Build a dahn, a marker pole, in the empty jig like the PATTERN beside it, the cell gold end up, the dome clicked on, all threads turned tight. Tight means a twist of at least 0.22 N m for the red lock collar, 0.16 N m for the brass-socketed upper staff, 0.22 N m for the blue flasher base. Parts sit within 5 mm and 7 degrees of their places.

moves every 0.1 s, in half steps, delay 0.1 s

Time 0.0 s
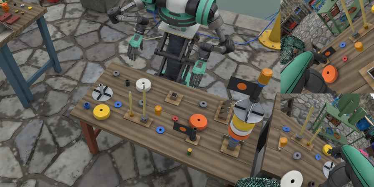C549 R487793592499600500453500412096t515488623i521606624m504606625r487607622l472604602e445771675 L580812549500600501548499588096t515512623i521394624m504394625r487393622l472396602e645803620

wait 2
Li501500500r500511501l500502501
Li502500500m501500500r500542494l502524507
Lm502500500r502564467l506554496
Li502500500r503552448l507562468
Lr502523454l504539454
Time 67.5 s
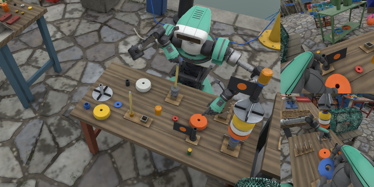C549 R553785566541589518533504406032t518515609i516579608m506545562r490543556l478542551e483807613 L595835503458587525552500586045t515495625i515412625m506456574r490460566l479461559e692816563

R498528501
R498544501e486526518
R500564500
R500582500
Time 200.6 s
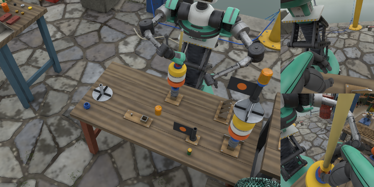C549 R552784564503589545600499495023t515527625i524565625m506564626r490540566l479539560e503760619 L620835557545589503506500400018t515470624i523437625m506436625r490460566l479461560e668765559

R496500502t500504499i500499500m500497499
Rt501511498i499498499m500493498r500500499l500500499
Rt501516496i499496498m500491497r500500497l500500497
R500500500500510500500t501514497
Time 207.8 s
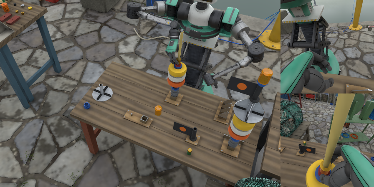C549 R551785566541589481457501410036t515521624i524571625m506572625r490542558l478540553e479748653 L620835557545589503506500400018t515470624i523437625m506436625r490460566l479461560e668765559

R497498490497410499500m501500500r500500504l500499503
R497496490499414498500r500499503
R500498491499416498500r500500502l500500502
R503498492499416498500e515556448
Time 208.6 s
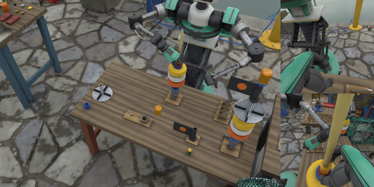C549 R551785565531589533573500431035t515521624i524571625m507571625r490540565l479539559e483761641 L620835557545589503506500400018t515470624i523437625m506436625r490460566l479461560e668765559

R510500497500402500500t500505500i500495500m500495500
R508500498498414501500t500504500i500495500m500495500e586480420
R504500500498444501500t500504500i500495500m500495500
R501500502501476502500t500501500i500495500m500495500
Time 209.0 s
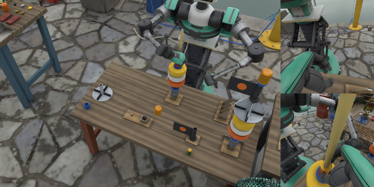C549 R552785564504589545600499492023t515527625i524565625m507565625r490540566l479539560e501761620 L620835557545589503506500400018t515470624i523437625m506436625r490460566l479461560e668765559

Rt500499500i500495500m500501500
Rt500507498i499498499m500498499r500500499
Rt500514496i499496498m500496498r500500497l500500498
Rt500517496i499495498m499493498l501500497
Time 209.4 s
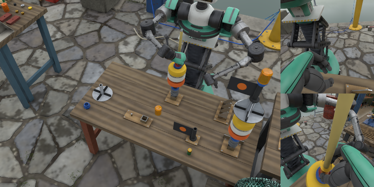C549 R552785565502589545600500498022t516527624i524563626m507564625r490540566l479539560e505760617 L620835557545589503506500400018t515470624i523437625m506436625r490460566l479461560e668765559

Rt500512497m499494498r500500497
R498500501r500500497l501501497
hold
Rr500500497l500500498
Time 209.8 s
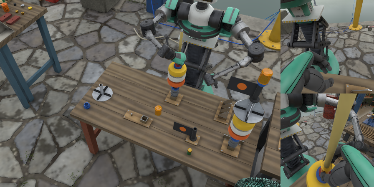C549 R552785565502589545600500497020t516529624i524563625m506564625r490540562l479539556e505760618 L620835557545589503506500400018t515470624i523437625m506436625r490460566l479461560e668765559

Rr500500497l500500498
hold
R498500501498510501500r500501497l500501498
R496500502498540501500
R494500501500570500500t501512497m500493497l500501498
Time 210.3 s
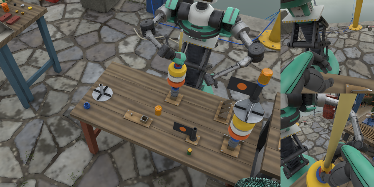C549 R552785565504589545600500491020t515529624i524563625m506564625r491541558l479540553e500761621 L620835557545589503506500400018t515470624i523437625m506436625r490460566l479461560e668765559

R492500502500590500500t502514496i498493498m500492497r499501499e414510589
R491500504500600500500t502516495m500491496r499501499l500501499e413500605
R494500505499606498500e423490611
R496500506499604498500i499492498r500501499
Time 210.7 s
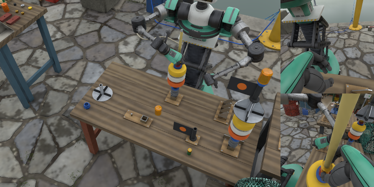C549 R551785565527589535579501438020t515529624i524562625m506564625r490542557l479541551e487762635 L620835557545589503506500400018t515470624i523437625m506436625r490460566l479461560e668765559

R497500508499596498500
R499500507499590498500
R501500506500588500500
R501502506502588499500
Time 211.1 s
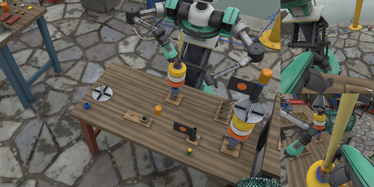C549 R552785565545589504510500400019t515529624i524562625m506564625r490542556l478541551e477755655 L620835557545589503506500400018t515470624i523437625m506436625r490460566l479461560e668765559

R503502505502590499500e506490484
R504500505500594500500
R505500502500600500500
R505500502502604499500e555458399
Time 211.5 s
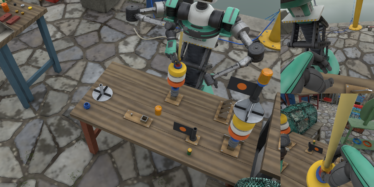C549 R552785565540589478453500412019t514529624i524562625m506564625r490542556l478541551e479753651 L620835557545589503506500400018t515470624i523437625m506436625r490460566l479461560e668765559

R506500504502602499500
R508500503501592502500e580464401
R507500501501572502500t502510498i499496498m500494498e572456429
R503500501501542502500t501502500i500499500m500499500e546456466
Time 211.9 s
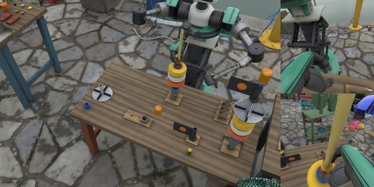C549 R552785565516589457406500466019t514529624i524562625m506564625r490542556l478541551e492746631 L620835557545589503506500400018t515470624i523437625m506436625r490460566l479461560e668765559

R498500501503504501500t500499500i500501500m500501500e508468503
R496500500502460499500t500499500i500502500m500502500e466486544
R493502499502426499500t500498500i500502500m500502500
R492496497500406500500t500498500i500503500m500503500
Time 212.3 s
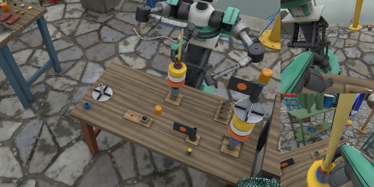C549 R552785565514589456405500470023t514527624i524563626m507566625r490542556l478541551e494739631 L620835557545589503506500400018t515470624i523437625m506436625r490460566l479461560e668766559

R492500497500398500500t500494500i500509500m500506500r500499502l500499502
R494498496500396500500t500494500i500508500m500505500r500499504l501497503
R496498495500400500500t501497500r500497505l500498505
R496498493497406499500r500499506e480526545
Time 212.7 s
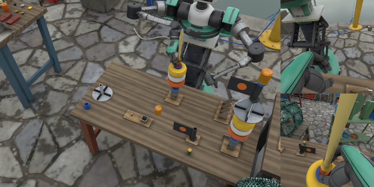C549 R552785565539589478448501414034t514522624i524571625m507571625r490542558l478540553e480747651 L620835557545589503506500400018t515470624i523437625m506436625r490460566l479461560e668765559

R496498491497412499500l500500502
R497498490497416499500r500501503l501500502
R501498493499418498500r500500502e512552456
R501498493499414498500r500500502l501500502
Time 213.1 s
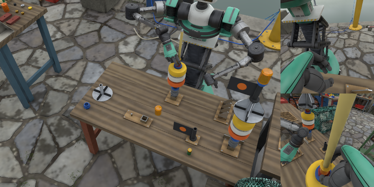C549 R551785565544590509520500402036t515521624i524573626m507572625r490541564l479539557e478756652 L620835557545589503506500400018t515470624i523437625m506436625r490460566l479461560e668765559

R504500494499406498500l500500502
R506500495499398498500t500504500i499495500m500496500
R509500496500394500500t500505500i499494500m500495500
R509500496498398501500i500494500m500495500
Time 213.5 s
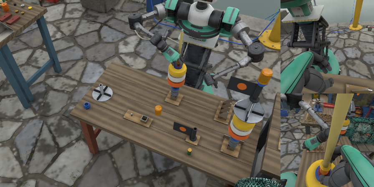C549 R551785564531589533573500431035t515522624i524572626m507572625r490540566l479539559e485762638 L620835557545589503506500400018t515470624i523437625m506436625r490460566l479461560e668765559

R508500498498408501500t500504500i500494500m500495500
R507498501498426501500t500504500i500494500m500495500
R503498501499460503500i500494500m500495500
Rt500501500i500498500m500499500
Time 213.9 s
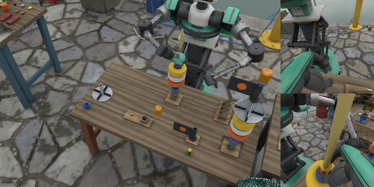C549 R552785564505589545600499492024t515527624i524565626m507565625r490540566l479539559e503762619 L620835557545589503506500400018t515470624i523437625m506436625r490460566l479461560e668765559

Rt500508498i499496499m500497499r500500499l500500499
R498500501500500500500t501515495i499494497m499495497r500500497l501500497
Rt501518495i499492497m499493497
R500500500500510500500i499492497r500500497e487494509
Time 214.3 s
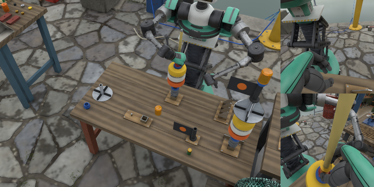C549 R552785564502589545600500497021t516528624i524563626m506564625r490540565l479539558e505761617 L620835557545589503506500400018t515470624i523437625m506436625r490460566l479461560e668765559

R496498500500540500500i498490498m500491497r500500497l501501497
R492498502500570500500i498490497
R490500503500590500500t501516495r500500497
R490500503500600500500r500500497l500500498e414502602
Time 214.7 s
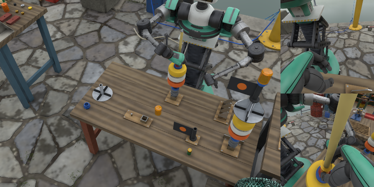C549 R552785564517589542593500462020t515528624i524562626m506564625r490540561l479540554e492763629 L620835557545589503506500400018t515470624i523437625m506436625r490460566l479461560e668765559

R491500504500606500500e423488611
R495498507499604498500e440478605
R495498509499596498500t502517495r499501498l500501499
R497500508499590498500
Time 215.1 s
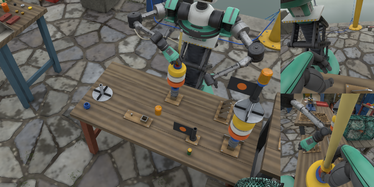C549 R551785564539589522549500413020t515528624i524562625m506564625r491540558l479540553e481760646 L620835557545589503506500400018t515470624i523437625m506436625r490460566l479461560e668765559

R499500507500588500500
R501500506502588499500r500501499l500501499
R501500506502590499500e505490487
R503500505500596500500
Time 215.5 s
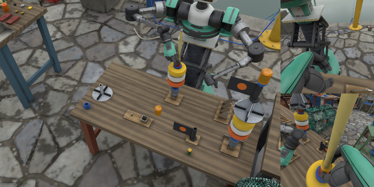C549 R551785565545589493485500401020t515528624i524562625m506564625r490541557l479541552e477754656 L620835557545589503506500400018t515470624i523437625m506436625r490460566l479461560e668765559

R504500505499600498500r500501499
R504500505499604498500e555464399
R506500504500602500500e572456392
R508500503503592501500e579458401
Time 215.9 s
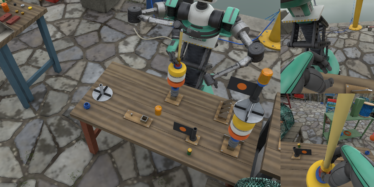C549 R551785565530589464423500436020t515528624i524562625m506564625r490542556l478542551e483750642 L620835557545589503506500400018t515470624i523437625m506436625r490460566l479461560e668765559

R506498504503572501500t501511497i499495498m500495498e574454428
R503498501501540502500t500502500i500499500m500499500e543462465
R498498501501502502500t500499500i500501500m500501500e506472504
R496498500502460499500t500499500i500502500m500502500e464486544
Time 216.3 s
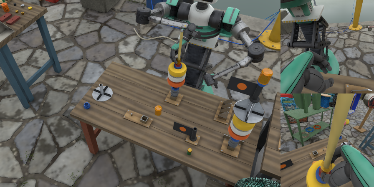C549 R552785565508589454402500482021t514528624i524563625m506564625r490542556l478542551e497741627 L620835557545589503506500400018t515470624i523437625m506436625r490460566l479461560e668765559

R493500499502426499500t500499500i500502500m500502500
R492500497500406500500t500498500i500503500m500503500
R494498496500398500500t500494500i500508500m500506500r500499502l500499501
R494500496500396500500t500493500r500499504l500499503
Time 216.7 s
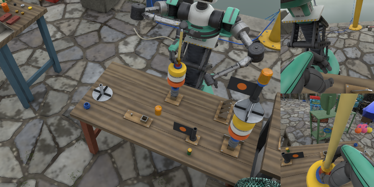C549 R551785565528589464420500440026t515525624i524565626m506567625r490542556l478542551e485743641 L620835557545589503506500400018t515470624i523437625m506436625r490460566l479461560e668765559

R496498495500400500500t500496500r500497505l501497504
R496498493497406499500t501500500r500499506l501499505e483526542
R498496492497412499500t500502500
R498498492497416499500r500501503l500500503
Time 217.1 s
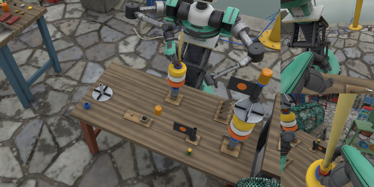C549 R551786565544590492481501402037t515520624i524572625m506572625r490540561l479539555e477750656 L620835557545589503506500400018t515470624i523437625m506436625r490460566l479461560e668765559

R500498491499416498500r500500502e512550456
R503498492499414498500r500500502l500500502e521558438
R504500494499406498500
R506500495499398498500t500504500i500496500m500496500r500500501
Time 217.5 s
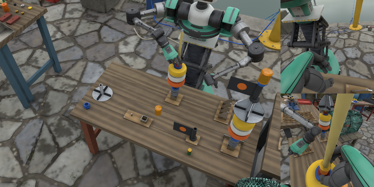C549 R551785565539589523550500414036t515521624i524572625m506572625r490540565l479539558e482761643 L620835557545589503506500400018t515470624i523437625m506436625r490460566l479461560e668765559

R509500496499394498500t500505500i500495500m500495500
R510500497498398501500t500505500i500495500m500495500
R508500498498408501500t500505500i500495500m500495500e587482413
R504500500499428503500t500504500i500495500m500495500
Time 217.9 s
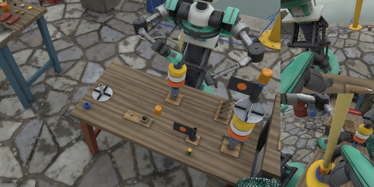C549 R552785564517589542593499464027t515526624i524568625m506567625r490540566l479539559e494763626 L620835557545589503506500400018t515470624i523437625m506436625r490460566l479461560e668765559

R503500501499460503500t500499500i500494500m500495500
Rt500501500i500499500m500499500
Rt500509498i499497499m500498499r500500499
Rt501517496i499495498m500496498r500500497l500500497
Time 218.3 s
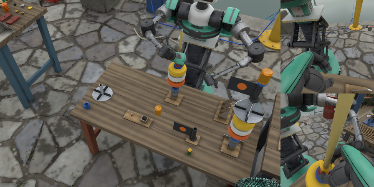C549 R552785564502589545600500497023t515525625i524564626m506564626r490540566l479539559e505760618 L620835557545589503506500400018t515470624i523437625m506436625r490460566l479461560e668765559

R498500501t501520494i498492497m500493497l501500497
Rt501518495m500492497r500500497
R498500501500524500500i498490497m500491497r500500497l501501498
R494500501500556500500l500501498
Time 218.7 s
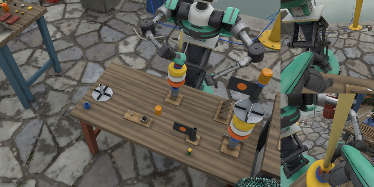C549 R552785564501589545600500497020t515529624i524564625m506564625r490540563l479539556e505760618 L620835557545589503506500400018t515470624i523437625m506436625r490460566l479461560e668765559

R490500503500582500500r500500497l500500498e416512579
R491500504500596500500r500500497l500500498e411504599
R492500506499604498500e418498609
R495500507499606498500t503518495r500501498l500501498e431488609
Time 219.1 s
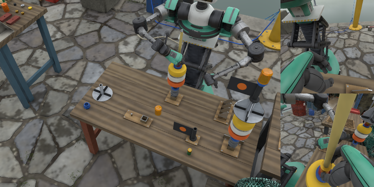C549 R551785564527589535578501438020t514529624i524564625m507564625r490540559l479540553e485762638 L620835557545589503506500400018t515470624i523437625m506436625r490460566l479461560e668765559

R495500509499600498500e451476595
R497498508499592498500
R499498507499588498500r499501499l500501499
R502500508502588499500
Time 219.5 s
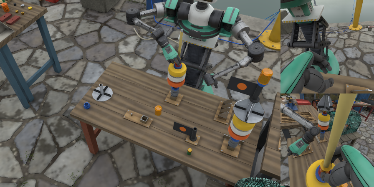C549 R551785565544589507518499402020t515529624i524564625m507564625r490541558l479541552e477756655 L620835557545589503506500400018t515470624i523437625m506436625r490460566l479461560e668765559

R502500508502588499500e502486499
R503500505502592499500m499491496r500501499e511494468
R504500505499598498500
R506500504500602500500e546470406
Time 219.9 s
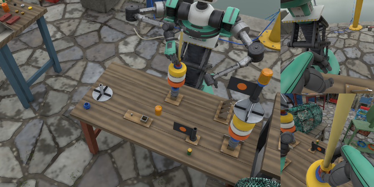C549 R551786566542589482461500408020t515529624i524564625m507564625r490542557l478542551e478754654 L620835557545589503506500400018t515470624i523437625m506436625r490460566l479461560e668765559

R508500503502604499500e566454390
R508500503502598499500
R508500503501586502500t502515495i499493498m500493497e580460409
R505498502501556502500t501507498i500497499m500497499e560458446
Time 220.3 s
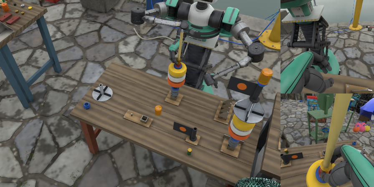C549 R552786565516588456406501466020t515529625i523563625m506564625r490542556l478542551e494745629 L620835557545589503506500400018t515470624i523437625m506436625r490460566l479461560e668765559

R503498501503524501500t500499500i500501500m500501500e529466481
R497498499503480501500i500501500e484474526
R493500499503440501500t501498500i500502500m500502500
R490500498502414499500t501498500i500502500m500502500
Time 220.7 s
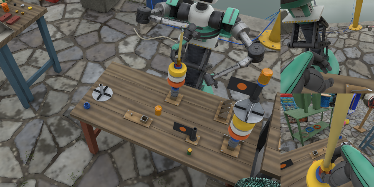C549 R552785565511589455403500476023t514527625i524565626m506565625r490542556l478542551e496740629 L620835557545589503506500400018t515470624i523437625m506436625r490460566l479461560e668765559

R492502497500402500500t500496500i500504500m500505500r500500501
R493500495500398500500t500495500i500506500m500506500r500499504l500500503
R496498495500398500500l501498505e457536585
R497498495499404498500r500498507l500499503
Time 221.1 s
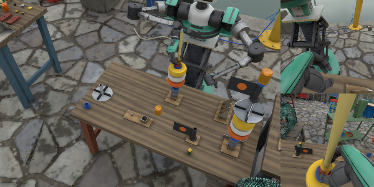C549 R552786565536589474440500420031t515523625i524569625m506570625r490542557l478542552e481747649 L620835557545589503506500400018t515470624i523437625m506436625r490460566l479461560e668765559

R496498493497410499500r500499505l501498505
R497498490497414499500r500499505
R500498491499416498500r500500502
R503498492499416498500r500500501l500500502e517552447
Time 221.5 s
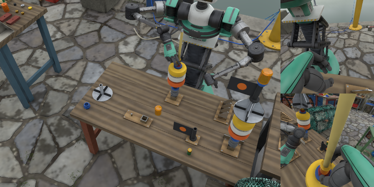C549 R551786565544590502505500400036t515521625i524572625m506572625r490540564l479539558e477753656 L620835557545589503506500400018t515470624i523437625m506436625r490460566l479461560e668765559

R504498494499410498500r500500501l500500501
R505500496500402500500t500502500i500498500m500499500
R506500495500396500500t500506500i500495500m500495500
R509500496500396500500i500495500
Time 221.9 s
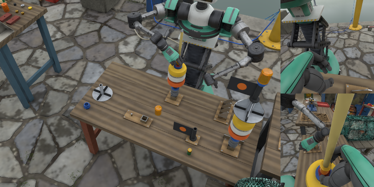C549 R551785565534589530566500425036t515521625i524572625m506572625r490540566l479539559e483762641 L620835557545589503506500400018t515470624i523437625m506436625r490460566l479461560e668765559

R510500497498402501500t500505500i500494500m500495500
R508500498498414501500t500505500i500494500m500495500e586482420
R504500500500442500500t500505500i500494500m500495500e561480452
Rt500499500i500494500m500495500
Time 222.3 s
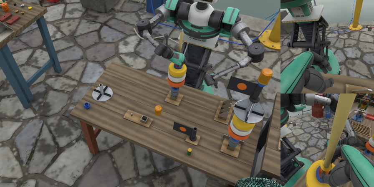C549 R552785564505589545600499492022t515527625i524564626m506565625r490540566l479539559e504761618 L620835557545589503506500400018t515470624i523437625m506436625r490460566l479461560e668765559

R498498501499496503500t499503499i500498499m500499499
R498500501t500510497i499496498m500497498r500500498l500500499
Rt501518495i499495498m500495498r500500497l501500497
Rt501519494i498492497m500492497
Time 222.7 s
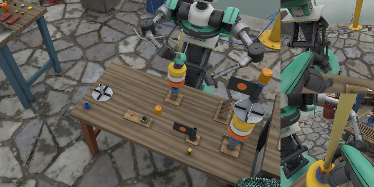C549 R552785565502589545600500497021t516527625i524562625m506564625r490540566l479539559e505760618 L620835557545589503506500400018t515470624i523437625m506436625r490460566l479461560e668765559

Rr500500497
Rt500517495i498491497r500500497l501500498
R498498501500522500500l500500498
R496498500500554500500r500500497l500500498
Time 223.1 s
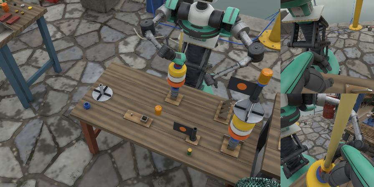C549 R552786564502589545600500495019t516529624i523562625m506564625r490540562l479539556e504760618 L620835557545589503506500400018t515470624i523437625m506436625r490460566l479461560e668765559

R492500502500582500500m500491497r500500497l500500498
R491500504500598500500e410508598
R492498506500604500500t502517495r500501497l500501498e416496610
R494498505499606498500e433484609
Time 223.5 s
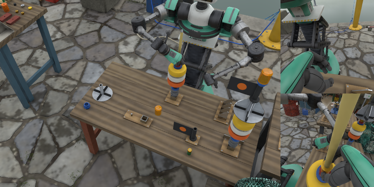C549 R552786565528589535578501438019t514529624i523562625m507565625r490540559l479539553e489763632 L620835557545589503506500400018t515470624i523437625m506436625r490460566l479461560e668765559

R496500506499600498500
R499498507499592498500r499501499l500501499
R499498507499588498500
R501500506502588499500
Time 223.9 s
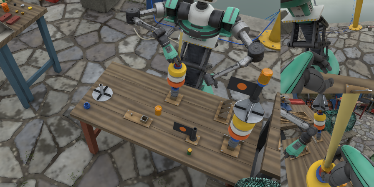C549 R552786565544589508518500402019t514529624i523562625m507565625r490541557l478541552e478758652 L620835557545589503506500400018t515470624i523437625m506436625r490460566l479461560e668765559

R501500506502588499500t503517495i499492498r500502499l500501499
R503500505500592500500
R504500503500598500500
R505500502500602500500
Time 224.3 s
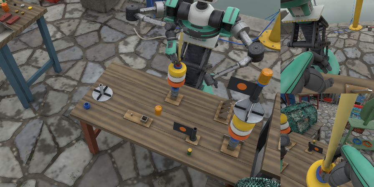C549 R552786565538589475445500417019t515529624i524562625m507565625r490543556l478542551e480752649 L620835557545589503506500400018t515470624i523437625m506436625r490460566l479461560e668765559

R505500502500604500500e564468391
R505498502500598500500
R507500501502586499500t503514496i499493498m499492497e578462413
R505500502502556499500t501506499i499497499m500496499e559458449
